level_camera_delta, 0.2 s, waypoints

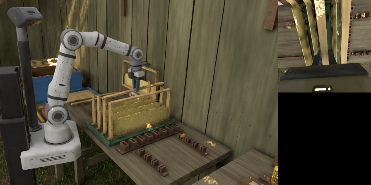R -3 482 1373, 3 100 3, 59 0 -80, 22. Base. Camera 748, 1 34 94, 100 -3 0

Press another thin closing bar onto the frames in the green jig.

R496509498500500500478 B500500500
